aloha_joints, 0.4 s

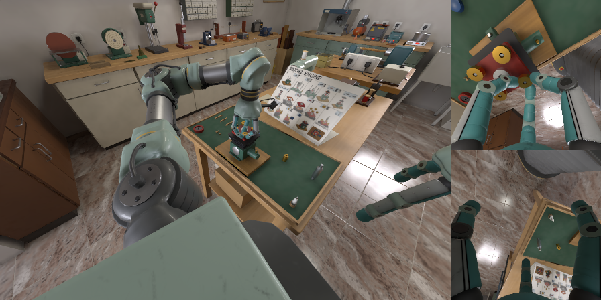R joints 111 14 -77 104 -110 127 140, 382 -4 292, 0 0 -100, 0 100 0, 142, tips 0 -82 147, 71 41 147, -71 41 147. L joints 106 79 -92 116 -126 125 -90, 374 427 169, 0 0 -100, 11 -99 0, 17, tips 0 15 145, 8 -16 145, -16 0 145. Torso joints 280. Base. Head 59 45. Camera 67 71 539, 37 61 -70, 85 -52 0
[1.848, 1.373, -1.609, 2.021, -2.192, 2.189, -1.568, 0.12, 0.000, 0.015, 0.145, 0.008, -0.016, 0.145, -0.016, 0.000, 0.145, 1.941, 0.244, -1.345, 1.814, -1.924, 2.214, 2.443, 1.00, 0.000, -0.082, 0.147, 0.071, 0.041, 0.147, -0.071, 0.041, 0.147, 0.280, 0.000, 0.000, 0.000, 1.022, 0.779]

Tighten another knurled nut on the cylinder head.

[1.988, 1.367, -1.765, 2.013, -2.152, 2.148, -2.547, 0.01, 0.000, 0.000, 0.137, -0.003, 0.013, 0.131, 0.012, -0.006, 0.133, 1.944, 0.244, -1.346, 1.807, -1.922, 2.217, 2.436, 1.00, 0.000, -0.082, 0.147, 0.071, 0.041, 0.147, -0.071, 0.041, 0.147, 0.278, 0.000, 0.000, 0.000, 1.021, 0.779]
